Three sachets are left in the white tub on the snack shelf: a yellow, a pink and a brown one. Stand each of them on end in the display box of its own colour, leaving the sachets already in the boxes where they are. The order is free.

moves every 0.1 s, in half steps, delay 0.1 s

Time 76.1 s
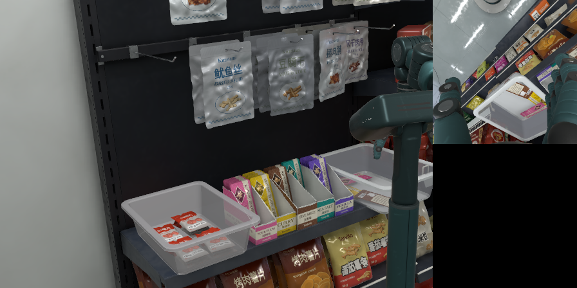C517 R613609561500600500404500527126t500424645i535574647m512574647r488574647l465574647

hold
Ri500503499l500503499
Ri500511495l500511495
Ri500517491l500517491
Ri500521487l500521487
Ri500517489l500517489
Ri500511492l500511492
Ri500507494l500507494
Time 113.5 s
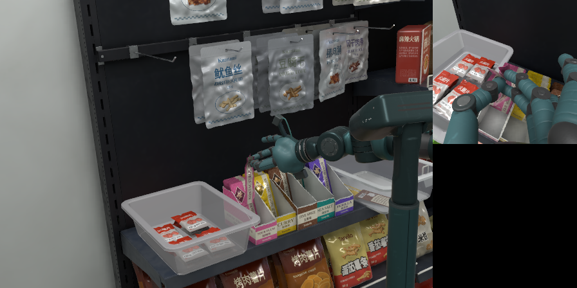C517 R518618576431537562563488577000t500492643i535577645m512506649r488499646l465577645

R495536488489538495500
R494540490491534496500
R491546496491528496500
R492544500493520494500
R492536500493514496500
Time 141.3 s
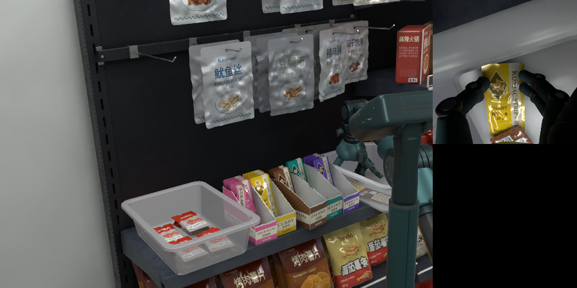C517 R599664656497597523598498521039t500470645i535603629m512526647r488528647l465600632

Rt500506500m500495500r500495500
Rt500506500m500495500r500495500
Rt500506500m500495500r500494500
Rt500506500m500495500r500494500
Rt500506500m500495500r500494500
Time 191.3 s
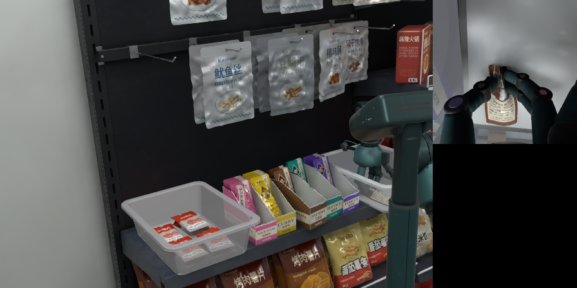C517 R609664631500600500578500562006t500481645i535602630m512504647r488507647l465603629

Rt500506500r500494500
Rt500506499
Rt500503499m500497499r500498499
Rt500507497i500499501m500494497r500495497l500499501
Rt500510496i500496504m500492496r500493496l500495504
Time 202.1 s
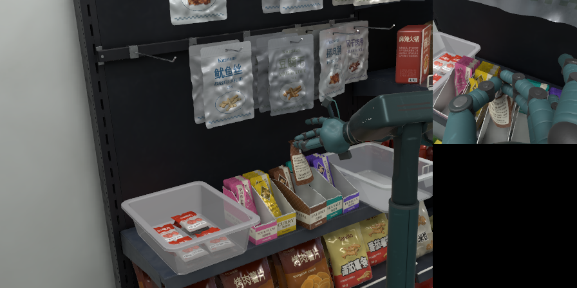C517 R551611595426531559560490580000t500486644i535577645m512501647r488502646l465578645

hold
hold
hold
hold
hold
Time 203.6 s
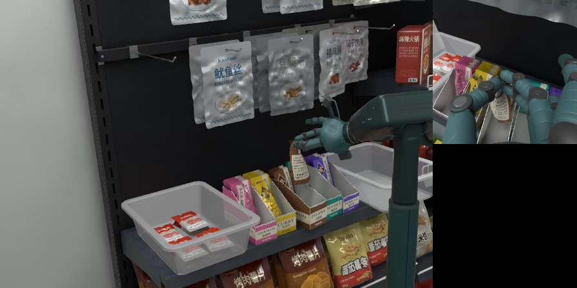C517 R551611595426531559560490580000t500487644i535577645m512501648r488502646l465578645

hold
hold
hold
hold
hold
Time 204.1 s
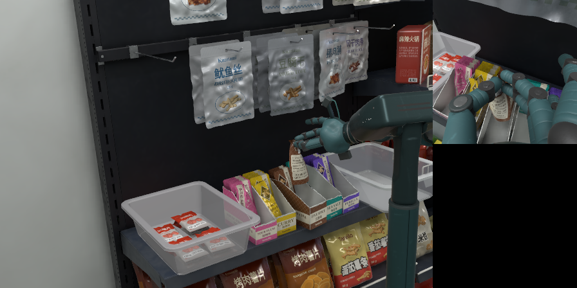C517 R551611595426531559560490580000t500487644i535577645m512502648r488502646l465578645

hold
hold
hold
hold
hold
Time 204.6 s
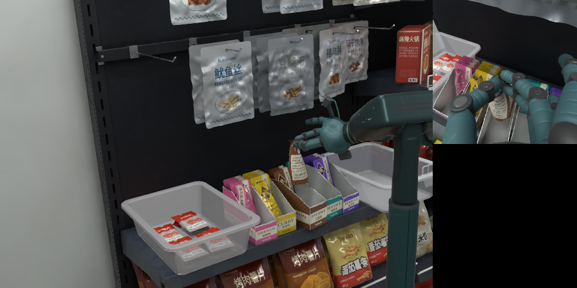C517 R551611595426531559560490580000t500487644i535577645m512502648r488502646l465578645

R503508495502504500500
R509516490501506502500
R508528492501508502500
R506538501501508502500
R497544503502506500500
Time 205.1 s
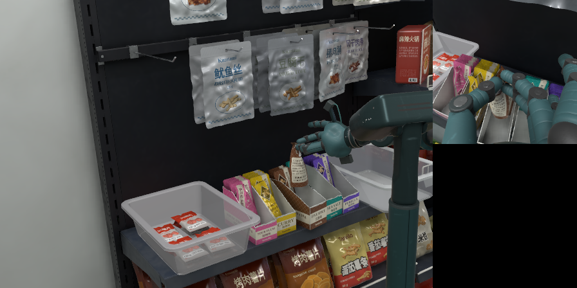C517 R552614594428529563563490577000t500487644i535577645m512502648r488502646l465578645

R495544505502504500500
R492546506503504503500
R492546508503504503500
R492540506501504502500
R494532507
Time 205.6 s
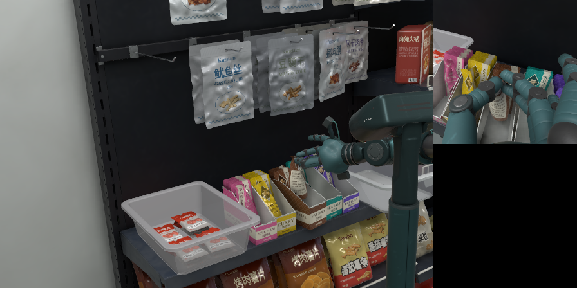C517 R551625596430526566566490574000t500487644i535577645m512502648r488502646l465578645

R499518504
hold
R500500500
hold
hold
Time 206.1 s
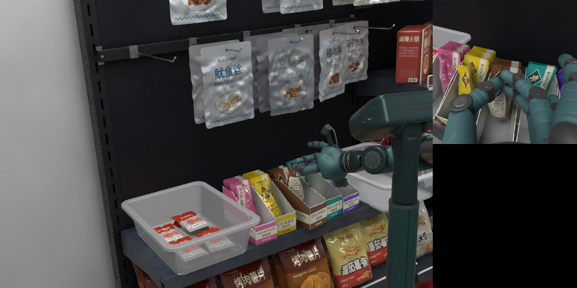C517 R551629597430526567567490574000t500487644i535577645m512502648r488502646l465578645

hold
hold
hold
hold
hold
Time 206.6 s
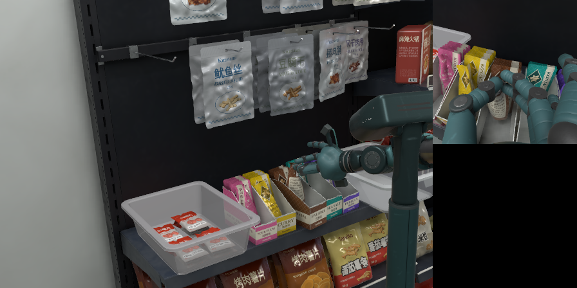C517 R551629597430526567567490574000t500487644i535577645m512502648r488502646l465578645

hold
hold
R500502500
R494510500500506500500
R485522501500512498500
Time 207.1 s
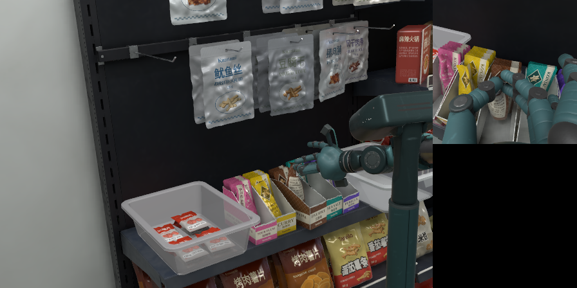C517 R551629597430526567567490574000t500487644i535577645m512502648r488502646l465578645

R478530499502518499500
R477532501504522499500
R481528501504522499500
R486522505504518499500
R492516506504512499500
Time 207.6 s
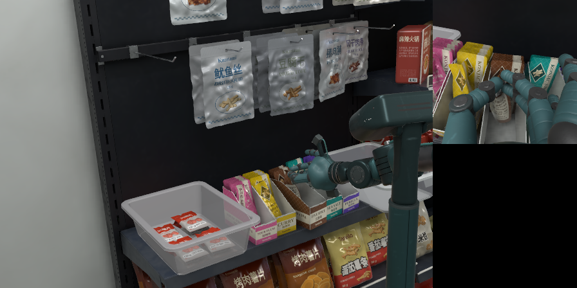C517 R546635597442525577577488562000t500487644i535577645m512502648r488502646l465578645

R495514505502506499500
R497508503
R500504502500502500500
hold
hold
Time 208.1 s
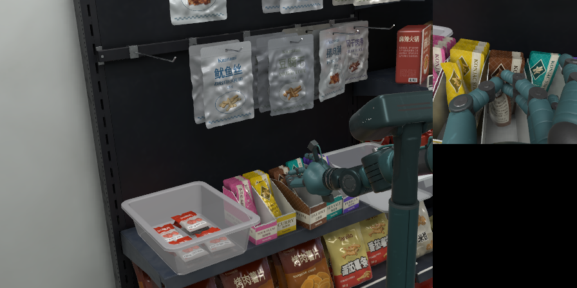C517 R545638598445524580580486559000t500487644i535577645m512502648r488502646l465578645

hold
hold
hold
hold
hold
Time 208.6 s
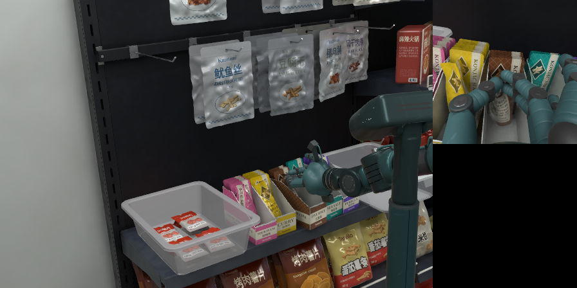C517 R545638598445524580580486558000t500487644i535577645m512502648r488502646l465578645

hold
hold
hold
hold
Rt500506498i500503499m500494496r500496498l500503499
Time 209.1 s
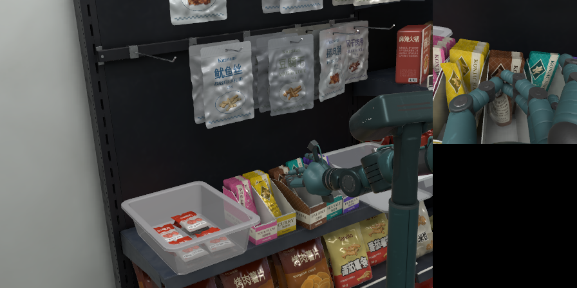C517 R545638598445524580580486559000t500487644i535577645m512502648r488502646l465578645

Rt500502499i500512494m500502498r500503499l500512494
Rt500497500i500518490m500510499r500511500l500521487
Rt500495500i500517489m500512499r500512500
Rt500494501i500513491m500512500r500512501l500513491
Rt500496501i500509492m500507500r500506501l500508494
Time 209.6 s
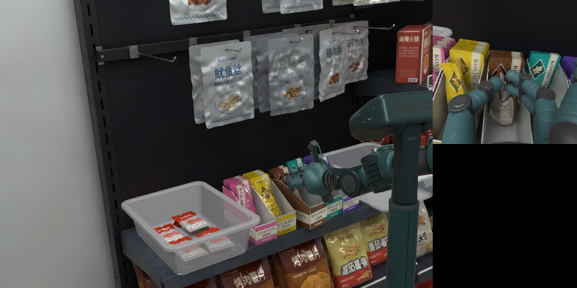C517 R545638598445524580580486559010t500485644i535597634m512513646r488513646l465598633

Rt500498500i500506495m500502500r500502500
Rt500499500
R500496502t500499500m500501500r500501500
R497490503m500501500r500501500
R497486505t500496500m500504500r500504500
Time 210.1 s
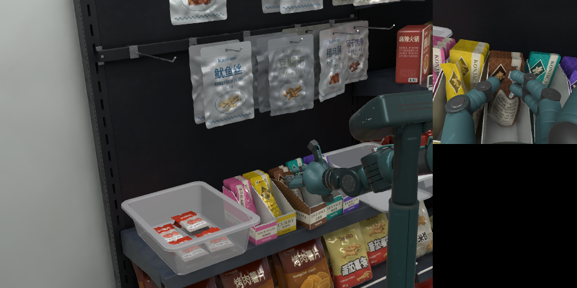C517 R545637599445524580580487558015t500483644i535603629m512516646r488515647l465603629

R497484505t500498500m500501500r500501500
R499484504t500496500m500503500r500503500
R499484504
R499486504t500496500m500503500r500504500
R499490504
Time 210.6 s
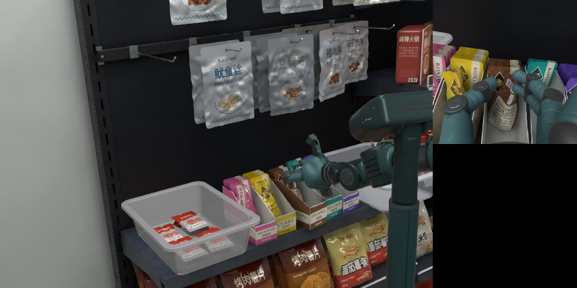C517 R545633600445524580580487559022t500479644i535603629m512519647r488519647l465603629

R500494502t500497500m500503500r500503500
Rt500494500m500506500r500506500
Rt500491500m500509500r500508500
Rt500489500m500511500r500511500
Rt500487500m500511500r500511500
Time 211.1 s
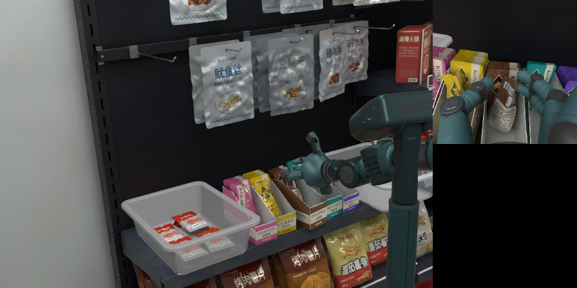C517 R545632600445524580580487558039t500471644i535603629m512528647r488528647l465603629

Rt500487500m500512500r500512500
Rt500487500m500511500r500511500
hold
hold
hold
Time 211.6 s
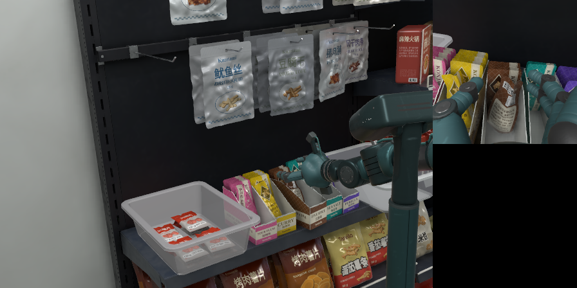C517 R545632600445524580580486558066t500457645i535603629m512542647r488542647l465603629

hold
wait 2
R506490491496500499500
R515480479490500498500
R528462462483500496500
R538452448476502496500t500498500m500502500r500502500
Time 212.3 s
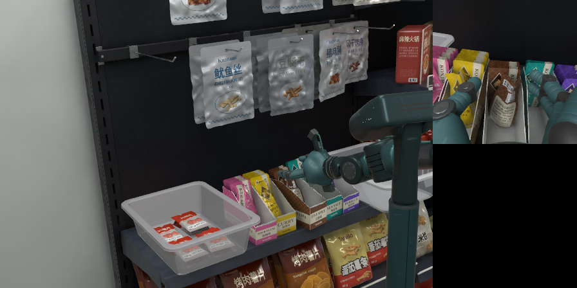C517 R547629596446529579580489559068t500456644i535603629m512542647r488542647l465603629

R545446437472504495500t500495500m500505500r500505500
R546448433472506495500t500491500m500508500r500508500
R548454430475506494500t500489500m500510500r500511500
R547460427477504494500t500487500m500511500r500512500
R540472438483502494500t500486500m500512500r500512500
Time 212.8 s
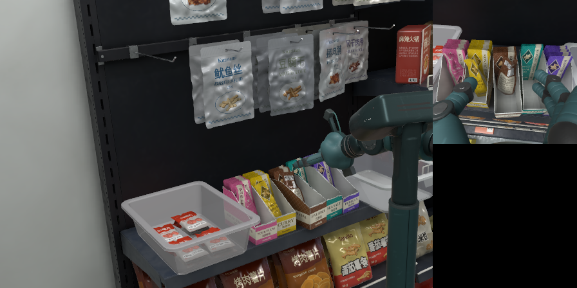C517 R559617580450548572582498557088t500447645i535603629m512553647r488553647l465603629

R530482454487502495500t500486500m500512500r500511500
R516492475t500488500m500512500r500511500
Rt500487500m500512500r500511500
Rt500490500m500510499r500510499
Rm500506500r500506500
